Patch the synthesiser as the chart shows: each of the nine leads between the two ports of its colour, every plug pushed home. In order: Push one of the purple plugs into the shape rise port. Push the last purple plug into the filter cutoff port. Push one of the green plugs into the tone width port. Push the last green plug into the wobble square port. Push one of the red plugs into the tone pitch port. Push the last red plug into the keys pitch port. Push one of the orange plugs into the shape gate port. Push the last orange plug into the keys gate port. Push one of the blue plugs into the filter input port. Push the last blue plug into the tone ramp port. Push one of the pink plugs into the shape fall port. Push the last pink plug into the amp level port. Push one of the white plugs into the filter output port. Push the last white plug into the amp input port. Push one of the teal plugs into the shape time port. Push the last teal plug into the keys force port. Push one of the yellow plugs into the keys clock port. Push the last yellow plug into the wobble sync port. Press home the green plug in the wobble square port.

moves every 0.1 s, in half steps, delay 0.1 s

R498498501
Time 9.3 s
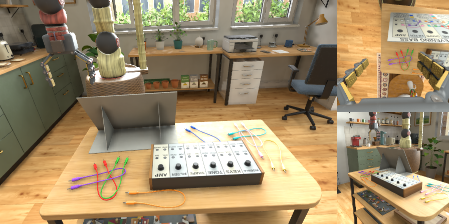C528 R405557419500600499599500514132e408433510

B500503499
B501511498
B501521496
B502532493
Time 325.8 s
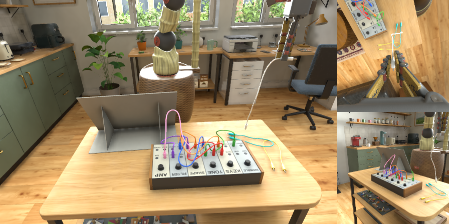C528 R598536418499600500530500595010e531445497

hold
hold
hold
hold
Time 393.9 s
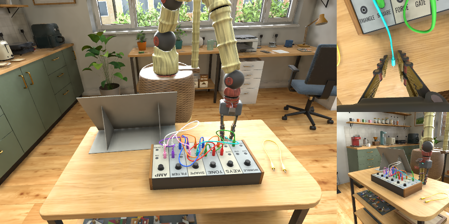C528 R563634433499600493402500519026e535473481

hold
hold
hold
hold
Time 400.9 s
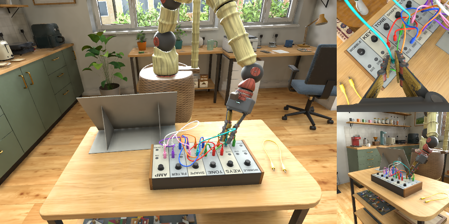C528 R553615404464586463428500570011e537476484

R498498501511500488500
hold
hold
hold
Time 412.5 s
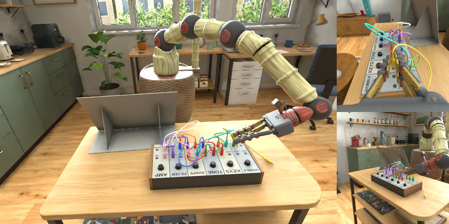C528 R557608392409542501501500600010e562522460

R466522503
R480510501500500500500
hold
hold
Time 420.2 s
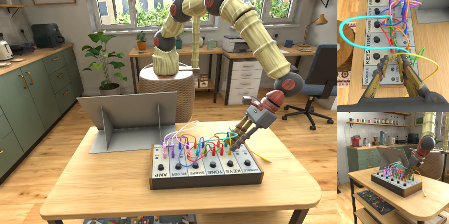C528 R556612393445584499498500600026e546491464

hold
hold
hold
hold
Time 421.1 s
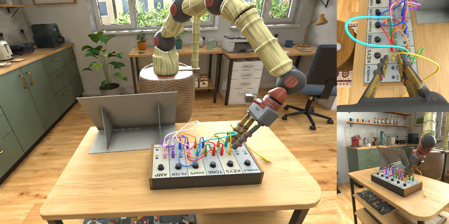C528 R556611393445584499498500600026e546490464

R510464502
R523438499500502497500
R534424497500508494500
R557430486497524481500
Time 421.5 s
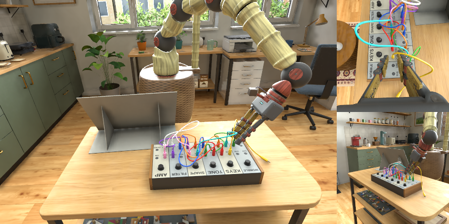C528 R560603392446584500499500600026e546487466

R574460476496540467500
R584500482492552457500
R584530497490556454500
R576552525487554456500
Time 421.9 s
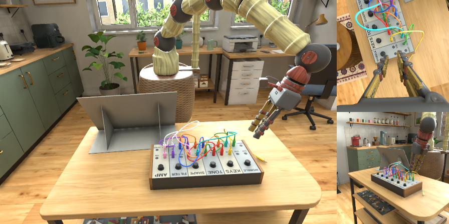C528 R576598389469595508529501596026e545486464

R566564544483548462500
R554570549483538470500
R541570539486530478500
R522560523491518486500
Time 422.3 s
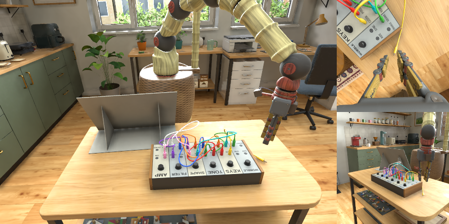C528 R590611396495600503557501582026e543483467

R508546512496508493500
R501522504
hold
R497496503
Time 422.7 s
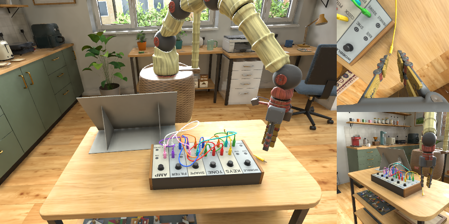C528 R592619398499600501562500579026e544486467

hold
hold
hold
R494508505499508498500
R489520509499518498500
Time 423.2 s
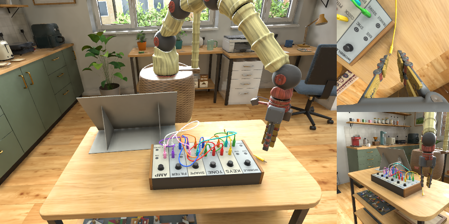C528 R592619398500600501562500579026e544486467

R480536514500528500500
R478548514500534500500
R480554514500528500500
R488548508500518500500
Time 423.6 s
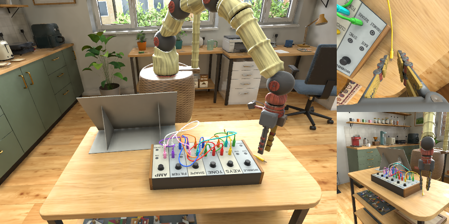C528 R589627400500600500575500566026e544489466

R494536505
R497526503
R498514504
hold
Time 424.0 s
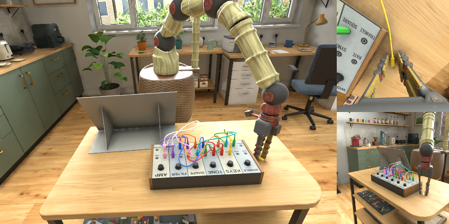C528 R588636401500600501580500560026e545494464

hold
R495502504500500500490
R495502507500500500490
R495502507500500500490
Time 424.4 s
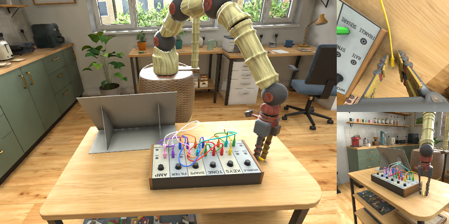C528 R588636401500600500580500560026e545494464

hold
hold
R497502505501500502484
hold
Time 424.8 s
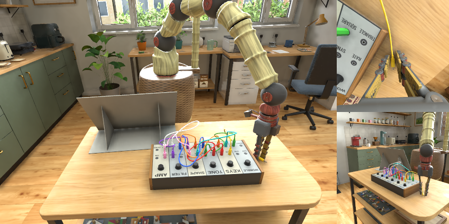C528 R587636401500600500580500560016e545493465

hold
hold
hold
R497498503500500500504
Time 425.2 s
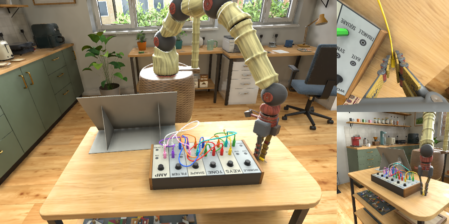C528 R587636401500600500580500560010e545494465

hold
hold
hold
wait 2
R496484501503496503500
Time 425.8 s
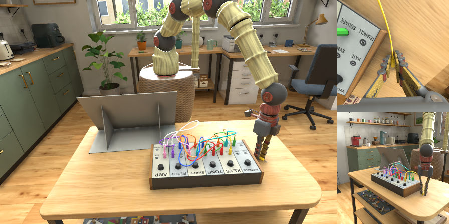C528 R587636401500600500580500560010e545494465

R494464500505490503500
R493436495507482505500
R492418494509474508500
R488406492513468512500
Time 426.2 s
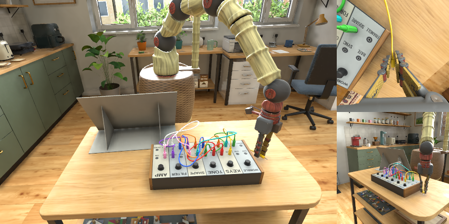C528 R587630401498600503576500565010e544491465

R481404487515464518500
R466410482520456530500
R450420482525448542500
R442436481526444549500
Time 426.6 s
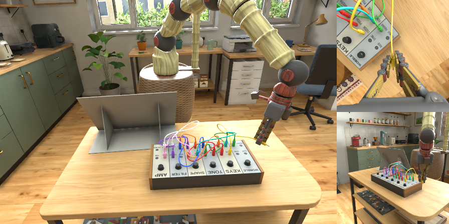C528 R583611398483598511556500583010e544487465

R442450481521444556500
R446466488518450561500
R451480492512458563500
R458500496507466564500
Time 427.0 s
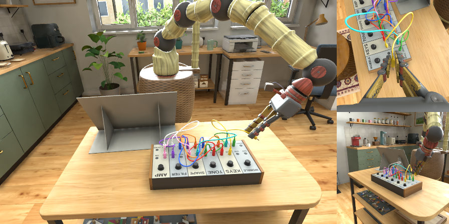C528 R571601394444582512520500598010e553497462

R460518499505474561500
R463534503502482548500
R463542503500488531500
R467538504499494517500
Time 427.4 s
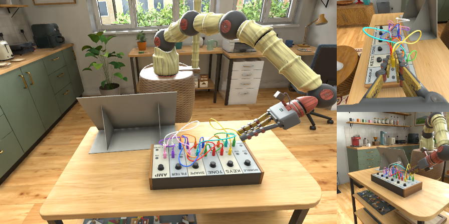C528 R563605393415553502502499600010e562516462

R474530503
R486514502
R494504502
hold
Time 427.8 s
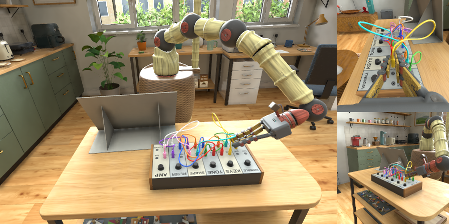C528 R558612393411546499499500600010e562522461

hold
R498504501
R500512500
R498516501
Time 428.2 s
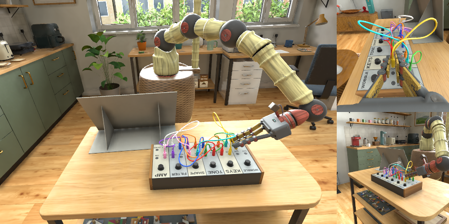C528 R559613393411546499499500600010e562522461

R498512501
hold
R497498503499498498500
R497498503
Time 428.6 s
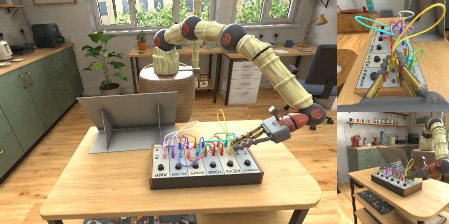C528 R559616393411546500499500600010e563525460

hold
hold
hold
R497498503
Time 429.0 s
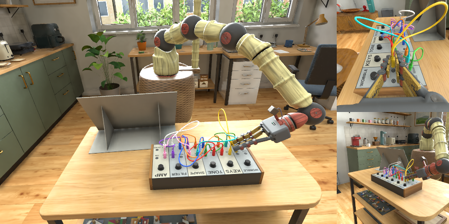C528 R559616393412547499499500600010e563525461

R495498504
hold
hold
R496498501
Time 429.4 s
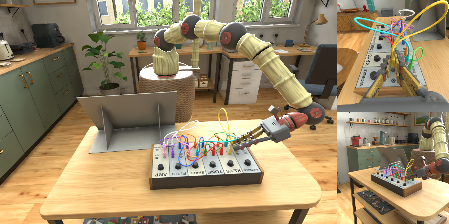C528 R559616393412547498499501600010e563524461

R496500501
hold
R498502501
R500502503500500500500
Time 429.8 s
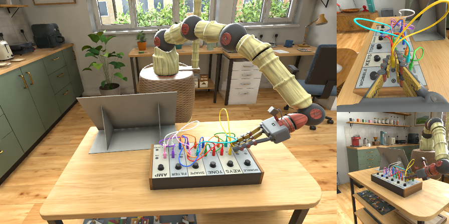C528 R559616393411546499499500600010e563525461

R501504502
R501504502500500494500
R504504502499500490500
R507504502500500482500
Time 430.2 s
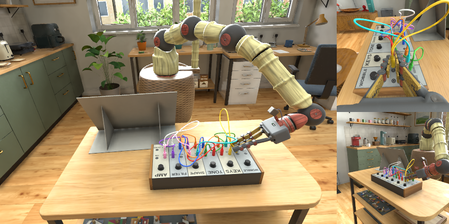C528 R559616393412547499499500600010e563526460

R507504502499500474500
R507502502500500469500
R507500502499500467500
R507500502499500467500
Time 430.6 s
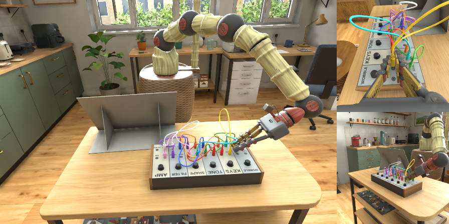C528 R559616393421561499499500600011e560517461

R507500502500500469500
R508500501501500467500
R508500501500500469500
R504500502499500467500
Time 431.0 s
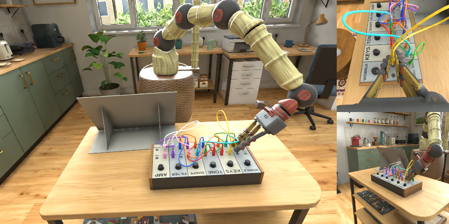C528 R560616393435576500499499600011e554504461

R501500502500500469500
R500498503500500469500
R498496501501500470500
R500494503499500480500
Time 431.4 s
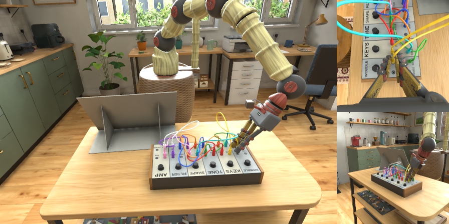C528 R560617393452588499499500600011e547493463

hold
hold
R503494503502500499490
R503498503501500504500
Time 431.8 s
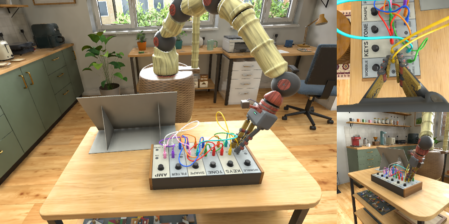C528 R560617393457590499499500600011e544490463

R505504503500498513500
R505508503499498514500
R503512503499500508500
R500514503
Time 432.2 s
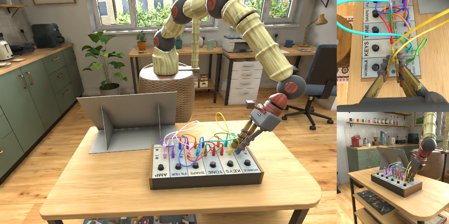C528 R561618393449586499499500600010e547494463

R497514503500500500500
R498514504501500502500
R500510503500500503500
R500510503500500503500
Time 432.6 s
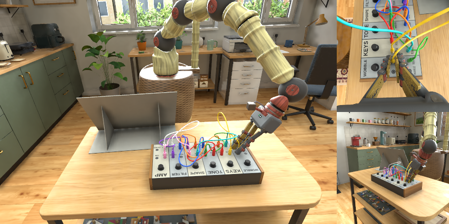C528 R561619393448585500499500600010e549496462

R498514504500500503500
hold
hold
R495506504500500500516
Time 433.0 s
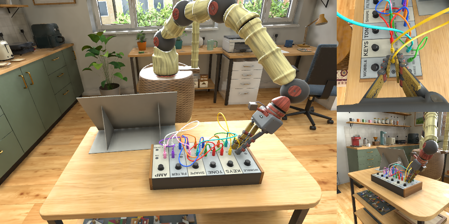C528 R561619393446584500499500600010e550498462

R495498504
R494496505
hold
hold
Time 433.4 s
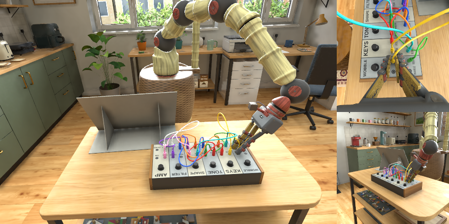C528 R561619392446584500499499600011e549497462

R498494504
R507494502
R520492502
R533488501
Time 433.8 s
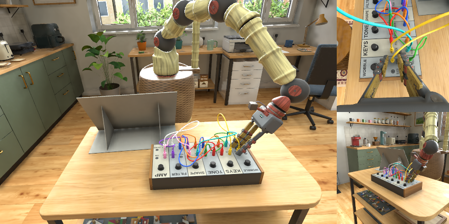C528 R562619393446584500499500600026e550497462

R538488502
R524492503
R508494504
R497496503
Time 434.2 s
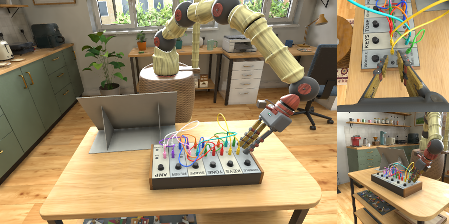C528 R569617393446584500499500600026e553499463

hold
R498494501
R504480502
R510462502
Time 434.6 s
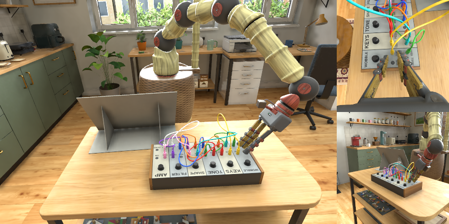C528 R569617393446584500499500600026e553499463

R521436503499500498500
R531416503500500494500
R541402502500500487500
R549402503500500479500
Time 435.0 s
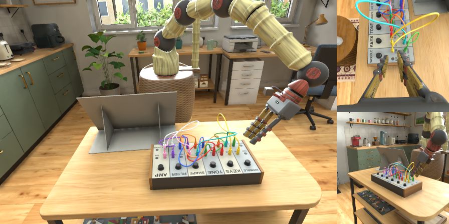C528 R574603393448586499499500600026e553493465

R557404502501500470500
R559408502500500466500
R557412502500500466500
R552420503501500467500
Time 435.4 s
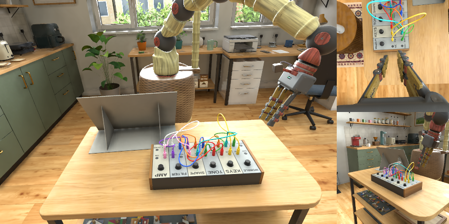C528 R586584393467595499498501600026e549480471

R541438502501500476500
R528458502501500483500
R513478502
hold
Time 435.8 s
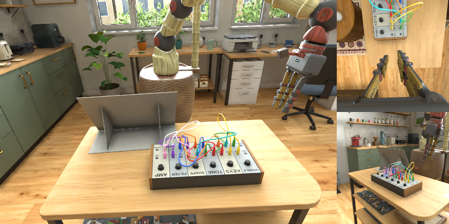C528 R594573394481598499498500600026e545472474

hold
hold
R489508509500500506500
R479524515499500514500
